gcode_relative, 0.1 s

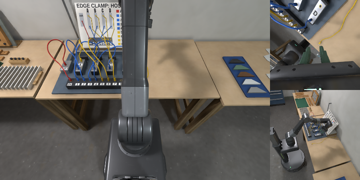R 581 -37 1065, -46 14 -88, 63 -65 -43, 26. Base. Head 0 55. Camera -95 0 1514, 57 0 -82, 0 -100 0

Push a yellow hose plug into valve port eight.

G91 G1 X-11.2 Y-7.5 Z-8.5 A-3.0 B1.5 C-2.5 S26.4
